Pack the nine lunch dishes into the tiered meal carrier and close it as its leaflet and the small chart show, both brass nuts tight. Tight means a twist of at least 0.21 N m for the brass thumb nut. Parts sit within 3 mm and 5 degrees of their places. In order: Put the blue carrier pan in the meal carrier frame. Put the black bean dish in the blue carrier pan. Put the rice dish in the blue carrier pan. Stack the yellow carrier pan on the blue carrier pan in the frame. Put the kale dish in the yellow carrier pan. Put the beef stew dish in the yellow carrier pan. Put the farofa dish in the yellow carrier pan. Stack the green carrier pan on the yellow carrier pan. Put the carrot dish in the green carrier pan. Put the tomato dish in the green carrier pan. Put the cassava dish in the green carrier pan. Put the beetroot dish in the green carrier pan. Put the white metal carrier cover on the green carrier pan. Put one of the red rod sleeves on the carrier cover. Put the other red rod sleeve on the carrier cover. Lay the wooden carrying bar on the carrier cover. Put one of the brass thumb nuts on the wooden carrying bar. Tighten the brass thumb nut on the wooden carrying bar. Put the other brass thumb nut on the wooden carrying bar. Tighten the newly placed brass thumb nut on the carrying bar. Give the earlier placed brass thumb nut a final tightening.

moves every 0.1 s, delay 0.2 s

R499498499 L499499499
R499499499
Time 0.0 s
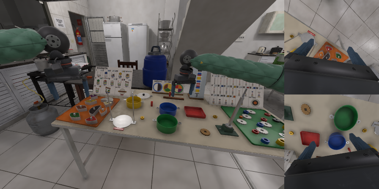C528 R564583396500600500402500478110e667546324 L428562350500600500402500478110e329525274

hold
Re497497504 Le501499504
Re497494504 Le500497504
Re498493504 L499500498e500496504
Re498493504 Le500496504
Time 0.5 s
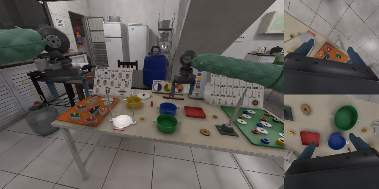C528 R564583396500600500402500478110e667546324 L428563350500600500402500478110e329525274

Re498492504 Le500495505
Re498490504 Le499494505
Re498489504 Le499492505
Re498488504 Le499491505
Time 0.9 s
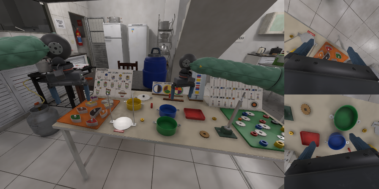C528 R564588396500600500403500478110e667547324 L428568350500600500402500478110e329527274

Re498487504 Le500491505
R499499498e497486504 Le500491505
Re497487505 Le500491505
Re497486505 Le500490505
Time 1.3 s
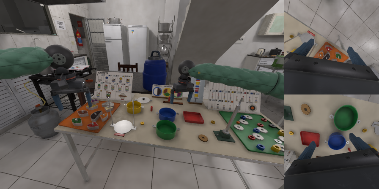C528 R564598396500600500402500478110e668550324 L428578350500600500402500478110e327531275

Re497486505 Le500491505
Re497488505 Le500492505
Re497488505 Le500492505
Re496488506 Le500492506
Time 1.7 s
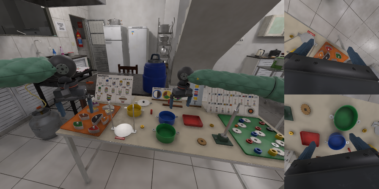C528 R564605395500600500403500478110e668552324 L428585350500600500402500478110e327535275

Re496486506 Le500491506
Re496484506 Le501489505
Re496487506 L500499498e501491505
Re496490506 Le501493505
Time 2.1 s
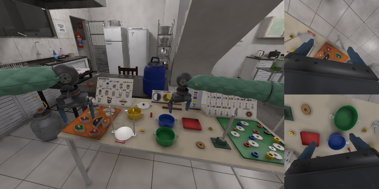C528 R564614395500600500403500478110e669555324 L428594350500600500402500478110e326539276

Re496490506 Le501493505
Re496490506 L499498499e501493505
Re496489506 Le501493505
R499497499e495489506 Le500493505
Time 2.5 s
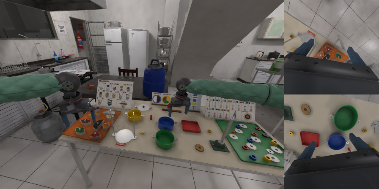C528 R564622395500600500402500478110e668556324 L428601350500600500402500478110e326541276

R499497499e495491506 Le501494505
Re496495506 Le501497505
hold
hold
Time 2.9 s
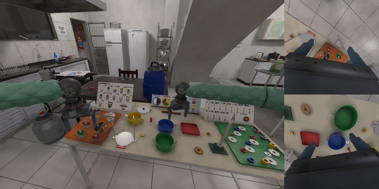C528 R564628395500600500403500478110e668559324 L428608350500600500402500478110e326544277

hold
hold
hold
hold
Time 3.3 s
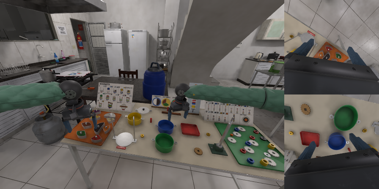C528 R564629395500600500402500478110e668560324 L428609350500600500402500478110e326545277

B502498499
B506494498
B511488496
B517482494
B522478493
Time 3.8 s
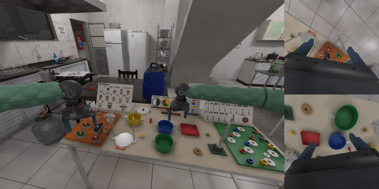C528 R564629396500600500402500478110e669560325 L429608350500600500402500478110e326545278

B526474491
B529469490
B530468490
B532466488
